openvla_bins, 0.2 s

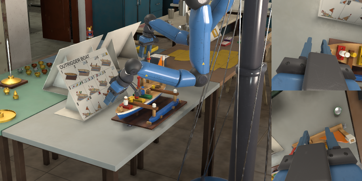R 54 -222 2740, -15 87 48, 72 -24 65, 50. L -122 45 2065, -50 67 56, 51 -30 81, 31. Base. Camera 901, 0 -94 -35

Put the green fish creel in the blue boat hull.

140 122 158 126 156 137 135 128 128 128 128 128 128 83 128 128 128
